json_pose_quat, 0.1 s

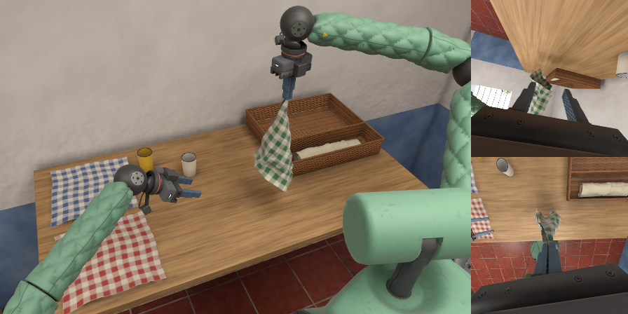R 658 -168 454, 0 0 -100, 10 -99 0, 1. L 679 135 193, 0 -87 -50, 100 0 0, 53. Base. Camera -130 466 1019, 67 -40 -63, -48 -87 4
{"right": {"position": [0.658, -0.168, 0.454], "rotation": [0.000, -0.999, -0.051, 0.001], "gripper": 0.001}, "left": {"position": [0.679, 0.135, 0.193], "rotation": [0.354, 0.613, 0.612, -0.353], "gripper": 0.053}, "base": [0.000, 0.000, 0.000]}

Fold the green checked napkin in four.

{"right": {"position": [0.659, -0.168, 0.454], "rotation": [0.000, -0.993, -0.119, 0.002], "gripper": 0.002}, "left": {"position": [0.679, 0.134, 0.193]}}
